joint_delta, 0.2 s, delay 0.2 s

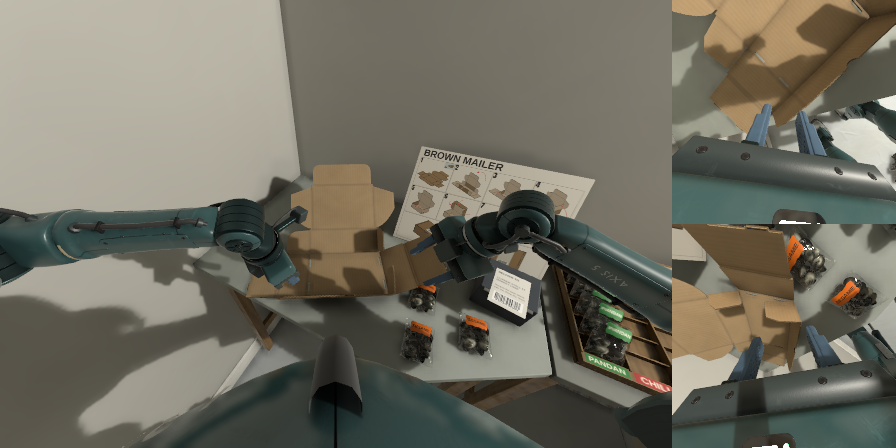R joints 38 60 -41 126 -106 77 -57, 404 -189 165, 24 39 -89, -89 -28 -36, 60. L joints 80 44 -91 126 63 -77 27, 404 104 145, 29 -14 -95, -82 -56 -16, 35. Torso joints 427. Base. Head 0 43. Camera 112 0 560, 73 0 -68, 0 -100 0

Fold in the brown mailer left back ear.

R416398422530267434712500 L441631575395630656519500 B500500500
